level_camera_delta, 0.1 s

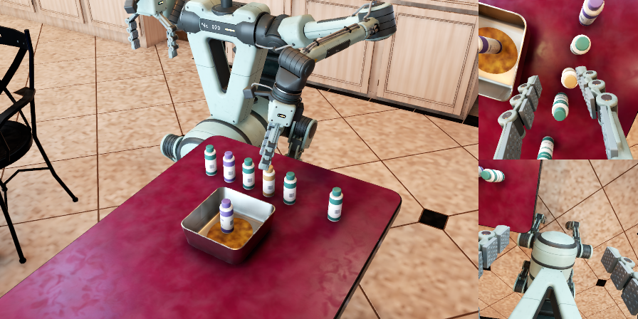R -236 475 1213, 0 100 0, -84 0 54, 116. L 48 640 961, -26 97 2, 8 0 100, 50. Camera 1519, -1 56 83, 100 2 0

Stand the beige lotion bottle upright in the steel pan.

R500500500500500500500 L509505512501510500500
